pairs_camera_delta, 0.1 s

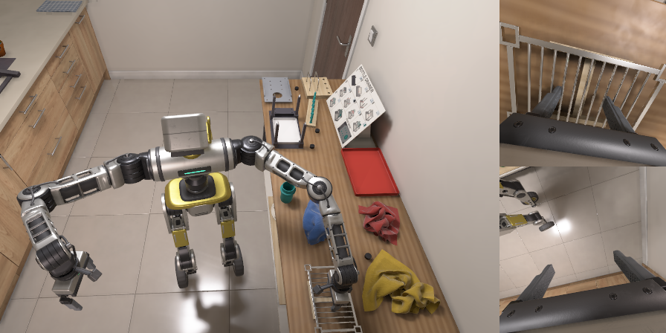R -490 355 939, -3 65 76, 0 76 -65, 110. L 306 486 1182, -3 65 76, -4 -76 65, 75. Base. Camera 1238, 3 -65 -76

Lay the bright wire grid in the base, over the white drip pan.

R: position x=-1 y=-1 z=+0 rotation rx=+0.0 ry=+0.0 rz=+0.0 | L: position x=+1 y=-33 z=-38 rotation rx=+0.0 ry=+0.0 rz=+0.1 grip=-10 | base forward=+0 left=+0 turn_left=+0.0
